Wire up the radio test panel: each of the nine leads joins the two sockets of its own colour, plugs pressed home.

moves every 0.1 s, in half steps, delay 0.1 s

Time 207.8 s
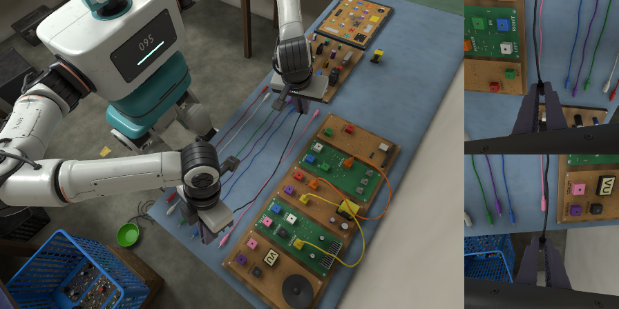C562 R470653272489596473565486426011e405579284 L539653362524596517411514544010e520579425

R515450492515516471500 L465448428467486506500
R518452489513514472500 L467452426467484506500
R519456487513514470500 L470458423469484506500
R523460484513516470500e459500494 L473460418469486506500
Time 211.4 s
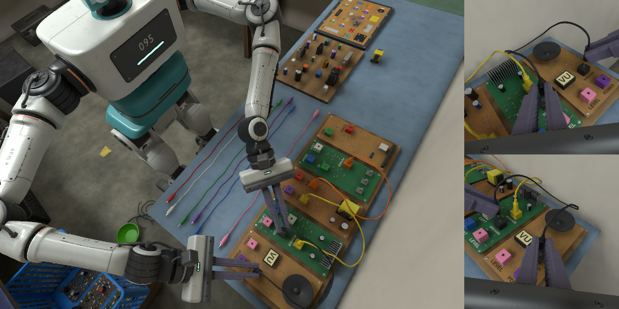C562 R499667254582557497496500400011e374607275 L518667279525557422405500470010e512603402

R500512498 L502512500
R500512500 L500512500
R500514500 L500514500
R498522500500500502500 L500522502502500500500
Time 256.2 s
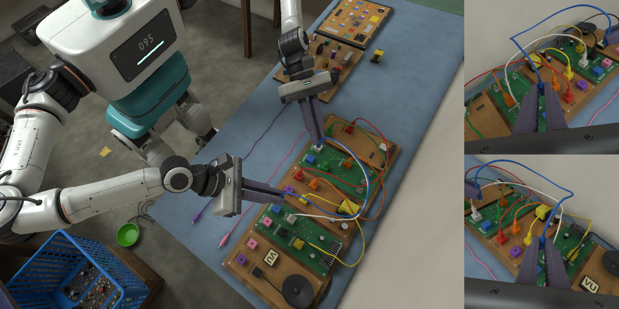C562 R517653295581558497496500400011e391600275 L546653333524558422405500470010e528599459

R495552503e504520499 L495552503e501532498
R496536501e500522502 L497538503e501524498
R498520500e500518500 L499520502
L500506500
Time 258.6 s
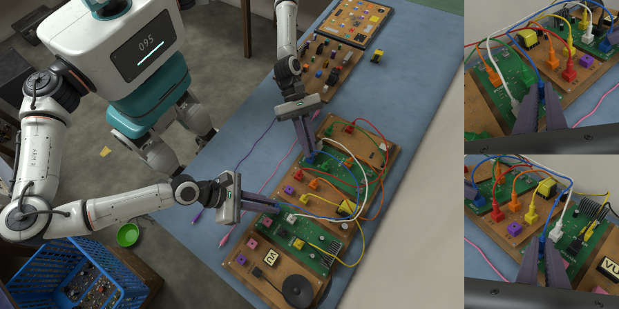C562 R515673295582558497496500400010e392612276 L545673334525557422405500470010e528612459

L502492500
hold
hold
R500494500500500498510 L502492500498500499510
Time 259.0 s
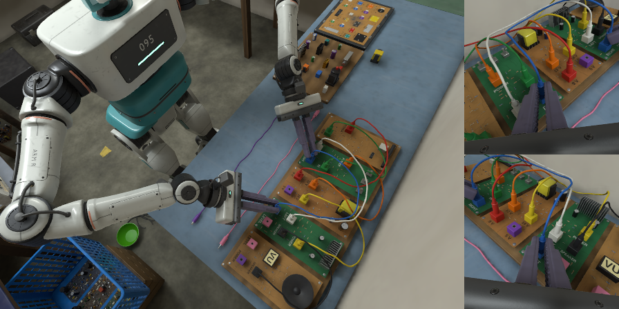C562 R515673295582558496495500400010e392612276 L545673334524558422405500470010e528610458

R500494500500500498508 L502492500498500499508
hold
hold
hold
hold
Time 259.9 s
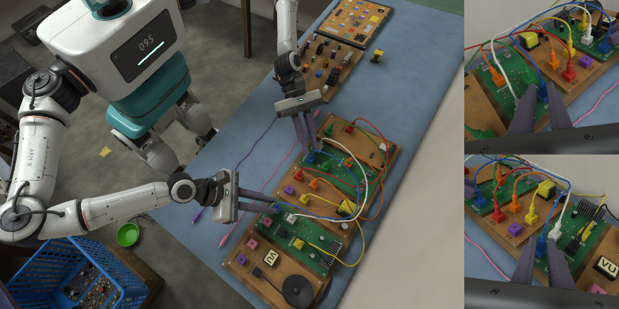C562 R513669295582558496496500400018e389610275 L545670337525558422405500470018e528609462

R456462499487486530500 L490460542532516496500e491400498
R458464498486484533500 L489462544534518495500e489386488
R456464499486484533500 L495452547535516493500
R459462500486484533500 L493458545538516494500
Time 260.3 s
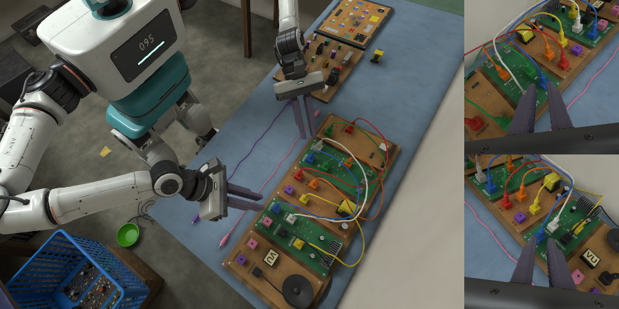C562 R503661295570572498506490401018e386593276 L543661346520571433402509480018e526592464

R459466500488484534500 L495464545536516495500
R456472497488484532500 L493468547533516494500
R452482498486484533500 L493478553535516493500
R450490496486484533500 L494486557536516495500
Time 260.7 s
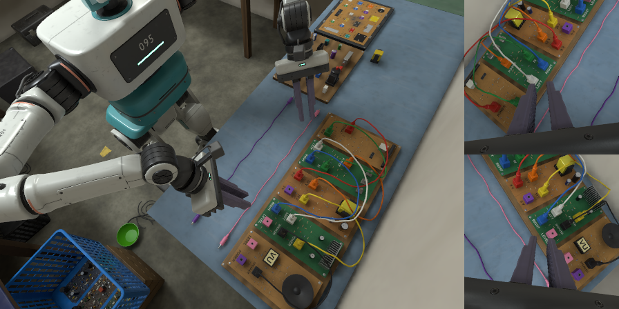C562 R494653295551586497521484404018e387584278 L541652356517586451402517495018e524582463

R447498495486484533500 L496496557534516495500
R447502495485484531500 L496502557533516494500
R447506495485486531500e518476512 L496506557535516493500
R447510495486486533500e521476511 L496510557535516493500e493478481
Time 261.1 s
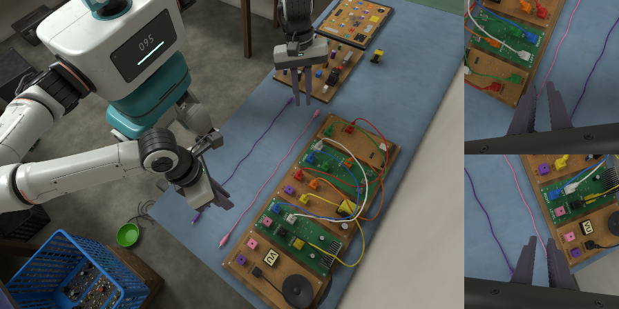C562 R482652294530595492537480409018e390579280 L540651369516595473403520512018e523578462

R449514494486484533500e523482511 L496516557533514494500e495480481
R450518496486484533500 L495520555533514494500
R452524498485484531500 L494524551533516494500
R456528497485484531500 L495528547534516495500
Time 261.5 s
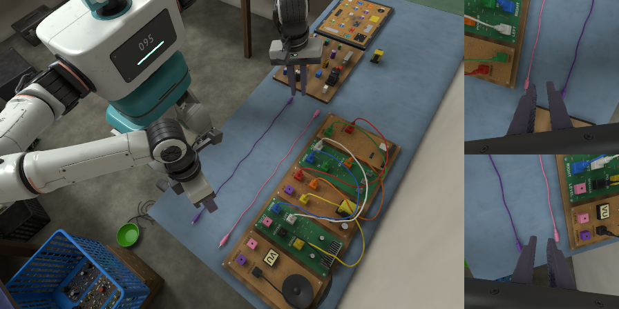C562 R471655293509598483552481417018e394575282 L539654381519598496406519529018e522574458

R460534496486486533500 L497536544536516495500
R466538496486486533500 L498542540535516493500
R468542498485484531500 L496546534533516494500
R473544499487484530500 L497546530533514494500
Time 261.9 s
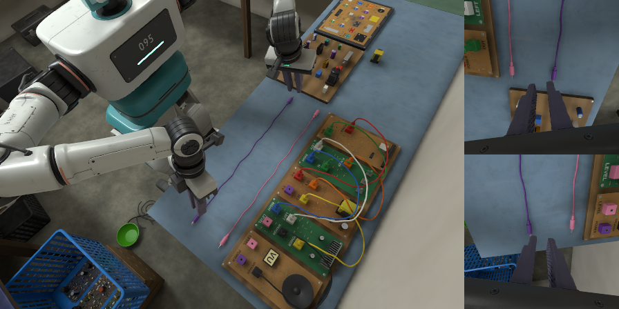C562 R462662292488595472565486426018e403575285 L538661391524595518412514545018e522574450

R479546499487486530500 L498548523533514494500e506528441
R483548498487486530500 L499550519531516494500e507540440
R487542499488486526500 L499546513528514495500
R492534500490490519500 L500538508520508497500
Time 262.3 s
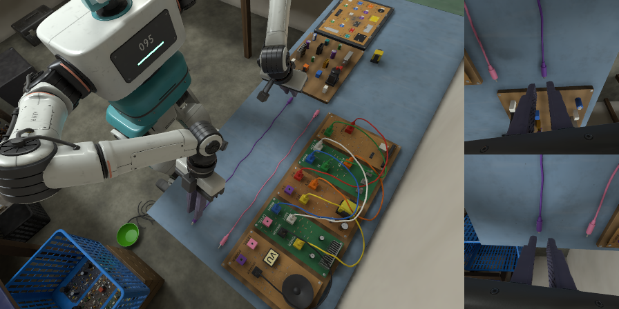C562 R457672291471587460576496435018e416579289 L537672396531587538418505557018e523579437

R494522500495494512500 L499524504512504497500
R498510500 L499510504
R500502500 L500502500500502500500
L500500500
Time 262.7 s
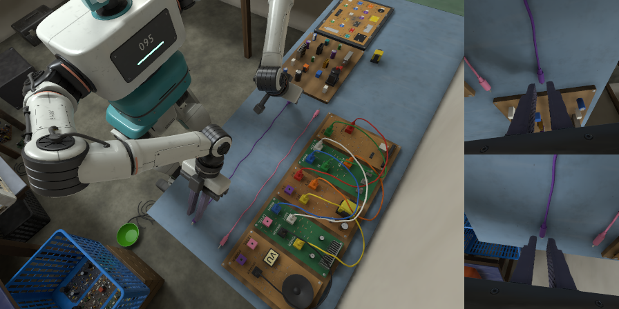C562 R456677291465582454579500439018e423582292 L537677398535582546420500561018e523583431

hold
R500510500 L500510500
R500526500 L500526500
R500534498e505528495 L500534500e508532498
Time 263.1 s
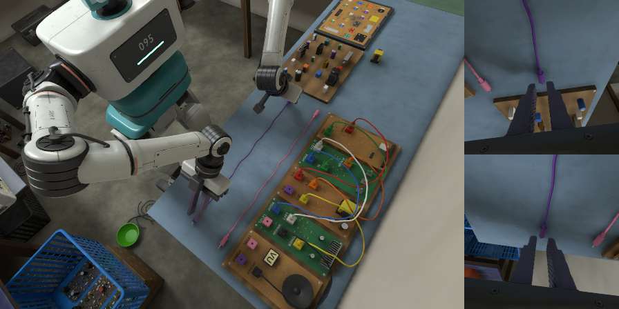C562 R456678291465582455579500439018e423583291 L537678398535582545421500561018e523584431

R500530498e500530492 L500528500e511536503
R500518500500500498500e498522492 L500518502
hold
hold
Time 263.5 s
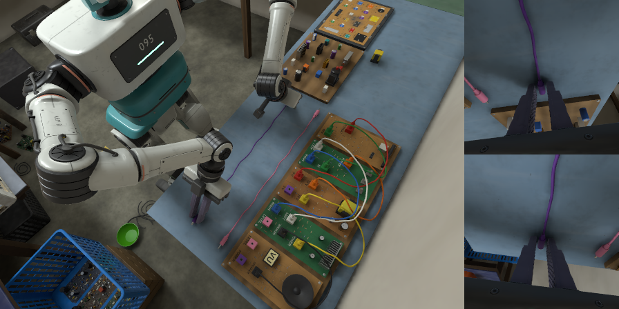C562 R455684291465582455579500439018e424588290 L537684398535582545421500561018e525590431

hold
R500500500500500500482 L500500500500500500482
hold
hold
hold
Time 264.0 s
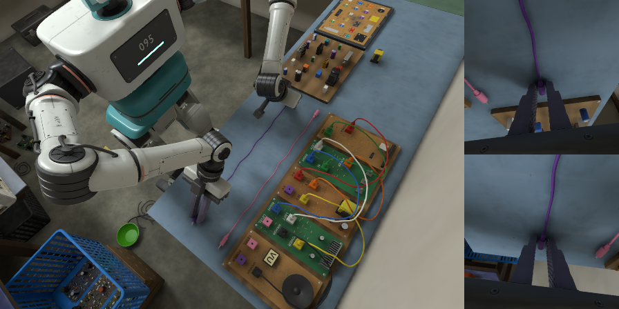C562 R455684291465582454579499439018e424589290 L537684398535582545421500561011e525590431

hold
hold
R502486500 L500486498
R502460501 L497460495498500500500
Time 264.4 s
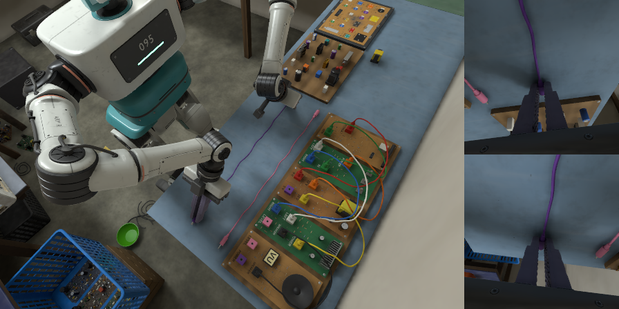C562 R455684291465582454579500439010e424589290 L537684398535582545421500561010e525590431

R504434501504504491500 L493434487490496502500
R503420497510510481500 L488420478481490505500
R505416495514516474500 L485416467470486505500
R506420492515516469500 L483420459467484506500
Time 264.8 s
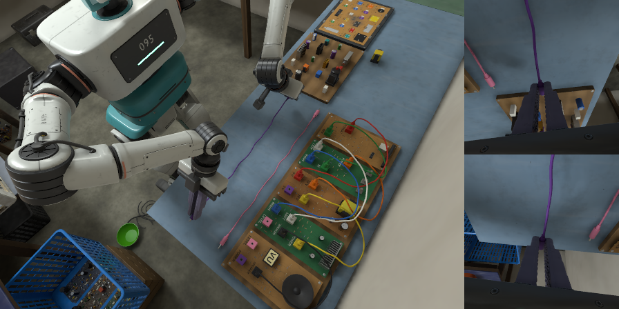C562 R456671291470586458577496436010e416581288 L536671395532586540419504558010e524583436

R510426491515516469500 L482426453467484506500
R512432489513516470500 L478432448467484506500
R511436487513516470500e427486488 L477436442467484506500
R513440484515516469500e427492490 L478440438467484506500
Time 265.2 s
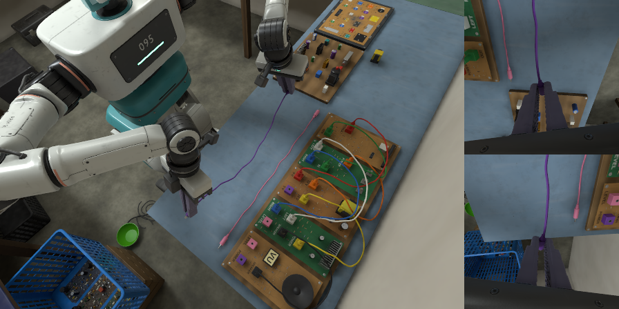C562 R458655289487595471566487426010e398576283 L532655385525595520412513546010e523577445

R516444481515516469500 L479444433467484506500
R519448479515516469500 L480448431467484506500e493484504
R523452478515516469500 L483452426465484507500e494486501
R528456474514516467500 L486456421465484507500
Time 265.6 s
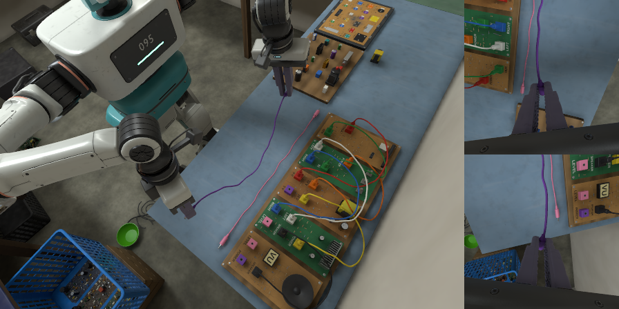C562 R462642285507598483553481417010e383576281 L527642370519598498407519530010e522573447

R532462471512516468500 L491464418467484506500
R535468466513516470500 L495470415467484506500
R541474465515516469500 L498474412464484505500
R544480464514516467500 L502478411464484505500
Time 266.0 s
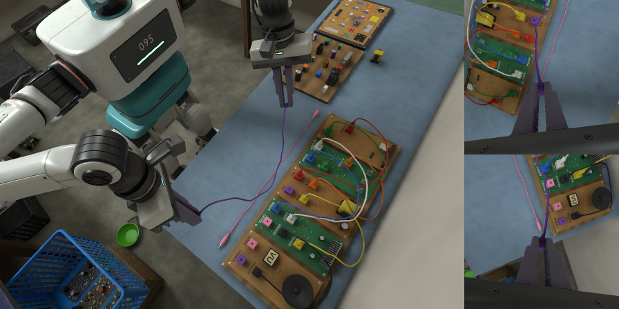C562 R469634279529595491538480410010e375579279 L525634352516596475403520513010e521573444

R546484461514516467500 L506484410465484507500
R548490461514516467500 L510490409465484507500
R550496460514516467500 L512496408464484505500e502514477
R549500459512516468500 L512500408464484505500
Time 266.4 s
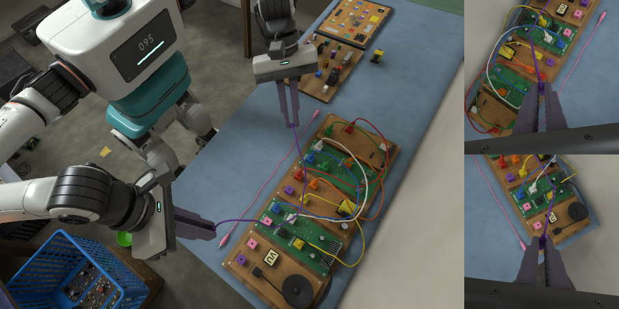C562 R479630271550587497522484404010e371585278 L526630333516587453401516496010e522576439

R548510461512516468500e491522496 L510510411464484505500
R546524463514516467500 L509526413464484505500
R536546472514516467500 L507548432464482505500
R517570485514516467500 L500572461466482505500
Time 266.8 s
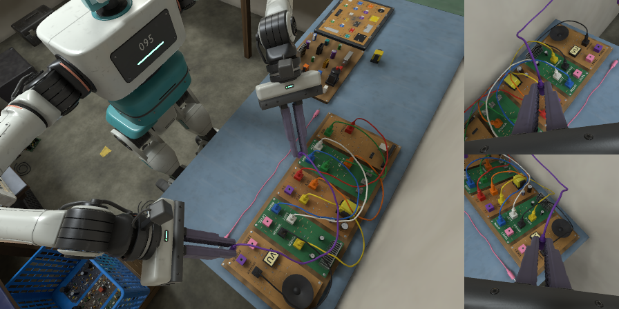C562 R489633263569573498507491401010e369590277 L528632313520573434402509481010e523580432

R502588500512514472500 L490588486470488505500
R494598508508508482500 L488598501480494503500
R492594510504504491500 L489596507490496502500
R491580506 L494582508e506562500
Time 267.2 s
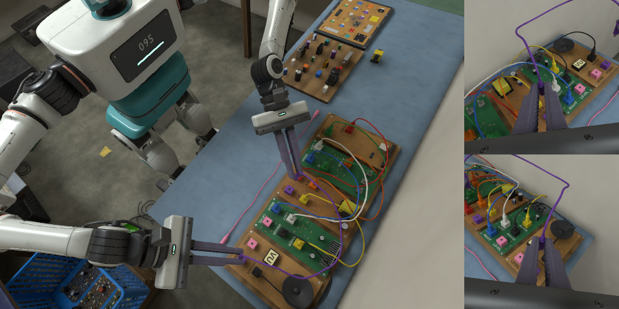C562 R491650261581558497496499400010e363600277 L527650308524559423404501471010e526595432

R495562505 L495562505e501540498
R497546503 L497546505e501528496
R496530501e506506499 L499530502e501518498
R498508500e504494499 L500508500
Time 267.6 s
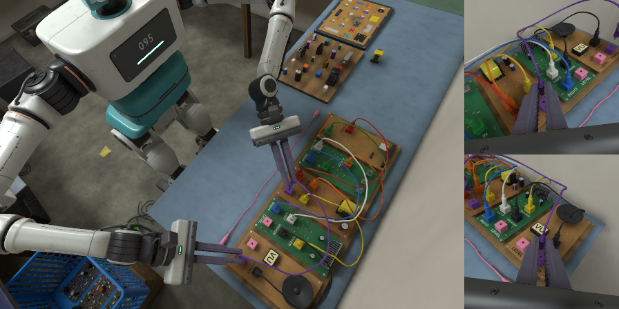C562 R490665262582557496495500400010e364604276 L526665309524558422405500470010e527606432

hold
hold
hold
R500512498 L500510502
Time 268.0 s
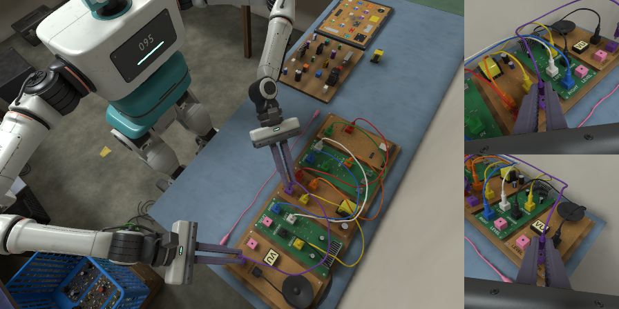C562 R490666262582557496496500400010e364604276 L526666309525558422405500470010e527607432

R499522494 L501520504
R499520494 L502520501
R501512498 L502514500
R500512500 L500512500
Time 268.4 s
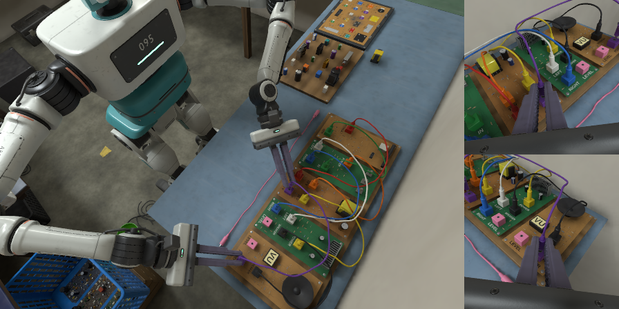C562 R489670262582557496496500400010e365605276 L526670310525558422405500470010e527609432

R500514500 L500514500
R498520500500500502500 L499520502502500500500
R496528501500500506500 L499530504504500501500
R494540500501500510500 L500544506509500504500
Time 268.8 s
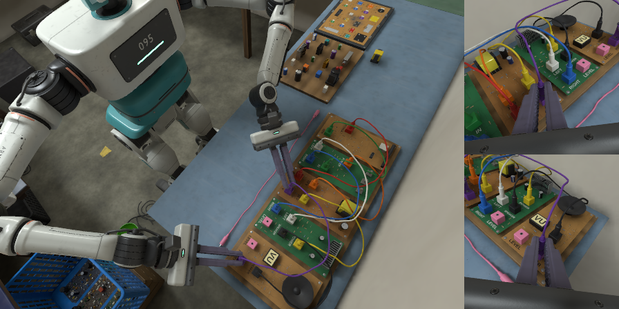C562 R489672262582557496495500400010e365606276 L526671310525557422405500470010e527611432

R494550500 L498554507e497504486
R492548500502500510500 L498552507511498503500e497502486
R492546500 L498544507
R494532500502498510500 L499532504509500504500
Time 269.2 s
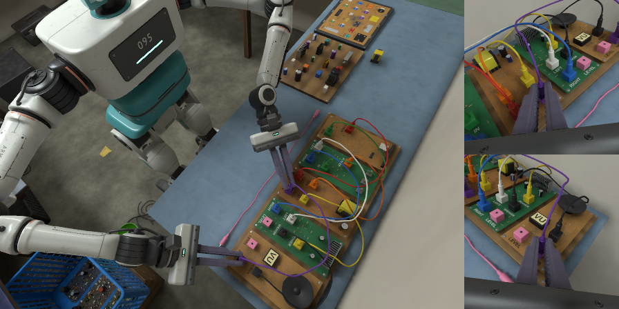C562 R489673262583556495495499400011e366606276 L526673310525556421405501470010e527612431

R496518501504498507500 L499516502505500503500
R498506500503500505500 L500506502503500503500
R500498500501500504500 L500498500
R500496502500500502500 L500496500
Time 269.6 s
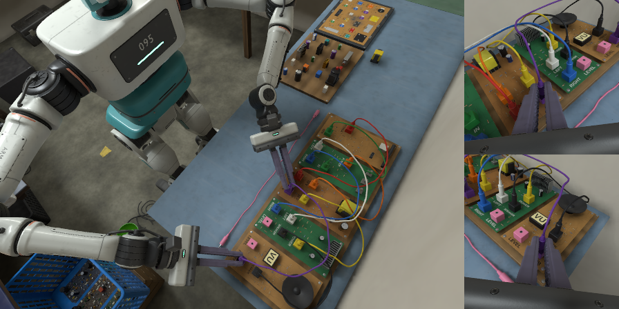C562 R489673261582557496496500400011e365606276 L526673309525557421405500470010e527612432

L500496500500500500500
hold
hold
R499496502500500498510 L498496500500500498510
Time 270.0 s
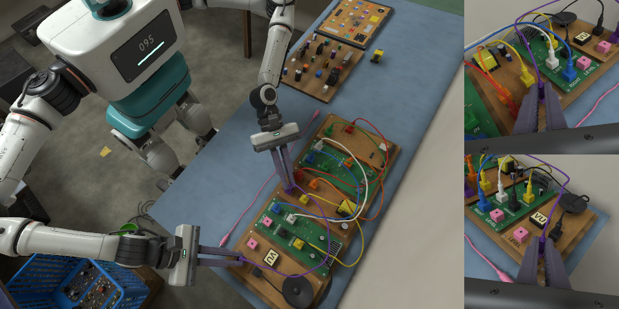C562 R489673261582558496495500400011e366606276 L526673309524558422405500470010e527612432

R499496502500500498508 L498496500500500498508
hold
L500496500498500500500
hold
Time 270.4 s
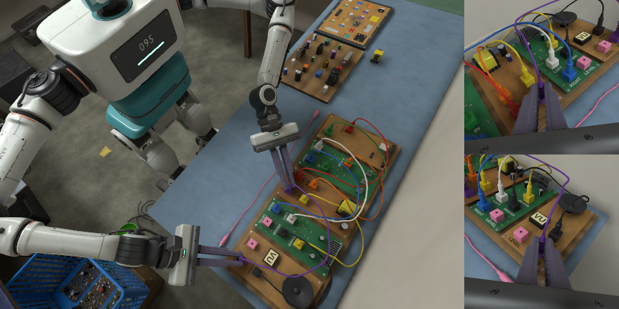C562 R490673261582557496495500400014e365606276 L526673309525558422405500470010e527612432

L500502502
R498500499 L499500504
R482484501500498502500 L495482522502500500500
R466468503500496506500 L491464537506502499500
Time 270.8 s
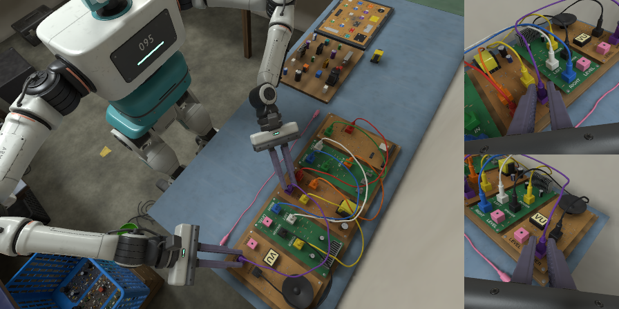C562 R489672262582557496495500400019e365606276 L526672310525557422405500470018e527612432

R458458505494492516500e477496506 L493452547516508498500e504418526
R460460506488488526500e481474507 L499450552528514495500e499436511
R466466505485486531500 L505448552535516493500e486384512
R477468506484484533500 L509452553536516495500
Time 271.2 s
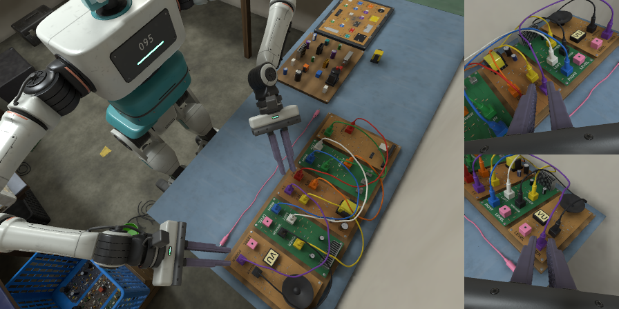C562 R481664262575566498501495400019e358603278 L525662319523565428403506475018e528600439

R485476508486484533500 L521444548535514493500
R494480510486484533500 L525454549536516495500
R499488511486484533500 L530460552536518495500
R499492511486484533500 L533470558536518495500
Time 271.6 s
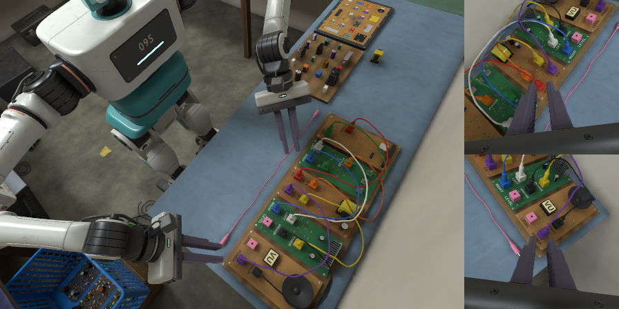C562 R477658264558582497516485402019e364597277 L529652330518581445402515489018e524580441

R499498513486484533500 L534482561536516495500
R500502515485484531500e560466501 L537492563533516494500
R500504515485484531500e563466505 L537500563533516494500
R499506513486484533500e566470508 L539504562535516493500
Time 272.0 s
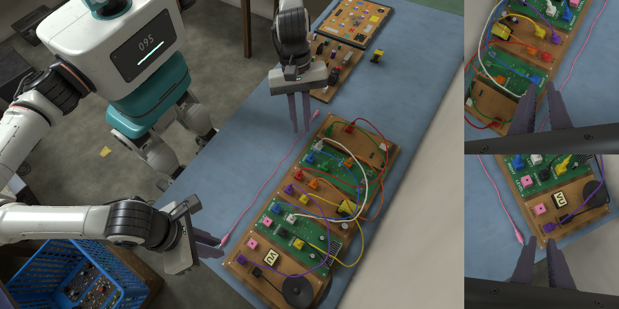C562 R477658267537592493532480407019e377590276 L536647343516592465402519506018e523576442

R499510513486484533500 L538510560535516493500
R499512513485484531500 L536514561535516493500
R500512515485486531500 L537518563535516493500
R500516515486486533500 L536522559535516493500e495496479
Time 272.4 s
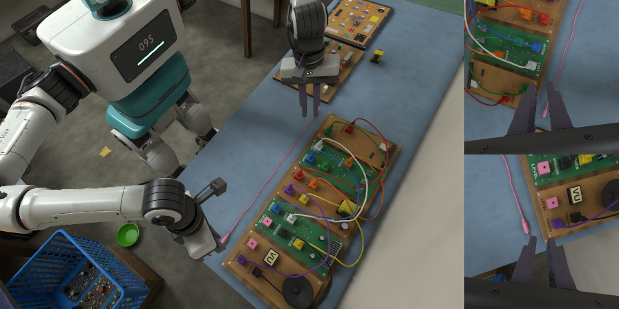C562 R477659270516598486548480414019e392584278 L544649357517598488405520524018e522575439

R499520513486484533500 L535530555535514493500
R499524511487484530500 L532536552533514494500
R500528508487484530500 L529544548533516494500
R501530510485484531500 L527548543535516493500
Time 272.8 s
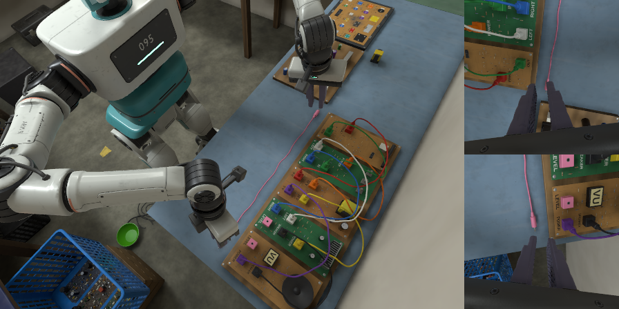C562 R477663272494597476561484423019e407583283 L551655370521597511409515539018e522576434

R500534508485484531500 L524556537535516493500
R501536506485484531500 L520558530533516494500
R501536506487484530500 L515558525531514494500
R501534506488486526500 L513556519527514493500e500550459
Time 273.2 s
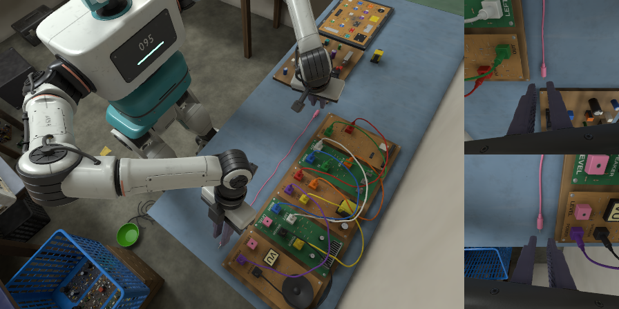C562 R477671274476590464573492432019e422586290 L557667378528590533416507553018e521582425

R500528502490490519500 L509546512521510495500
R500520502493494512500 L504532507514506497500
R500510500 L501516504508504498500
R500504500499498502500
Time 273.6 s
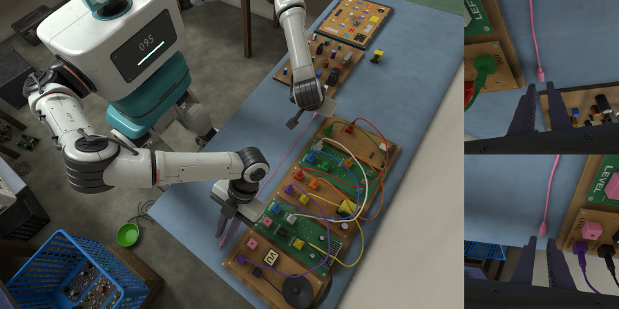C562 R477677275465582455579500439019e432591296 L559677381534582545420500560018e521591418

hold
hold
R498518500 L500518500498500500500
R498534500501500498500 L500534502
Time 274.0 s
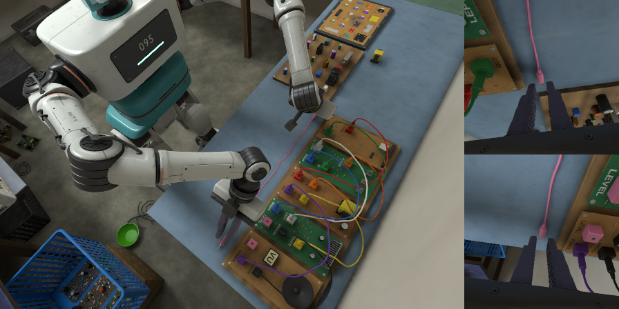C562 R477677275465582454580500439019e432592296 L559677381535582546421500561018e521591417

R500534500 L502534501
R500524498 L502522500e504522501
R500512500 L500512500
L500504500
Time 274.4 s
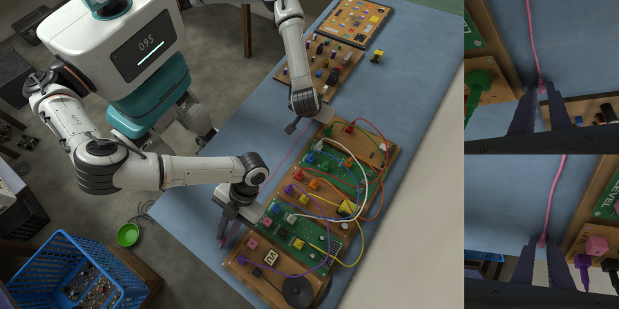C562 R477684275466582455579500439019e433595296 L559683381535582545421500561018e521596417

hold
R500500500500500500482 L500500500500500500482
hold
hold
hold
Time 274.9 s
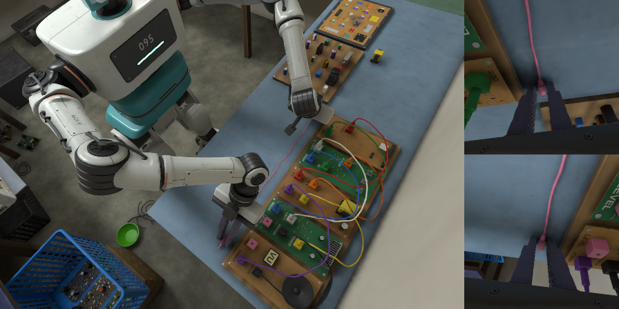C562 R477684275466582455579500439019e433595296 L559684381535582545421500561017e521596417

hold
hold
R500496500 L498496499
R502474500 L497472495498500500500
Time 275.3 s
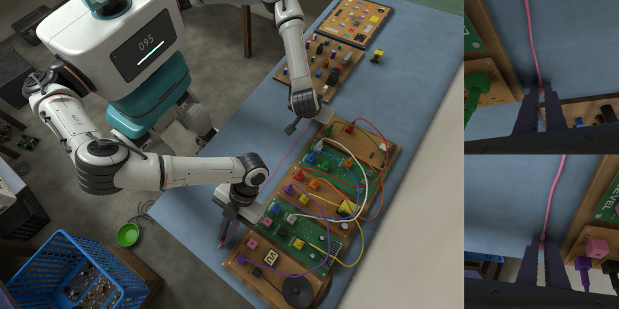C562 R477684275466582455580500439011e433595296 L559684381535582545421500561010e521596417

R502446501501502498500 L493446489496498501500
R503424503507508486500 L484424479486492502500
R505414503512514476500e448440476 L477416467474488504500
R507416502513516470500 L470416456467486506500
